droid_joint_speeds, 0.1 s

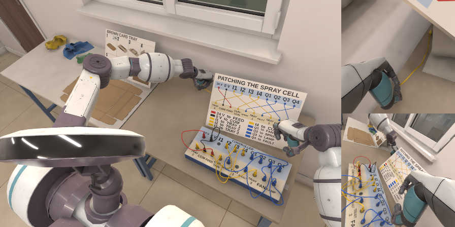R joints 60 60 -20 113 81 -77 -10, 657 -320 228, -4 4 -100, 71 70 1, 19, tips 25 30 133, 25 86 135, 8 54 93. L joints 118 33 -116 73 71 -33 28, 943 184 63, 6 13 -99, -90 43 0, 0, tips 24 -48 134, 28 -66 136, 9 -55 85. Torso joints 423. Base. Camera 85 -299 1084, 46 42 -78, 54 -83 -14

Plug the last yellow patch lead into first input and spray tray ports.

[0.00, 0.00, 0.00, 0.00, 0.00, 0.00, 0.00, 0.83, 0.000, 0.000, 0.000, 0.000, 0.000, 0.000, 0.000, 0.000, 0.000, 0.00, 0.00, 0.00, 0.00, 0.00, 0.00, 0.00, 1.00, 0.000, 0.000, 0.000, 0.000, 0.000, 0.000, 0.000, 0.000, 0.000, 0.000, 0.000, 0.000, 0.00]
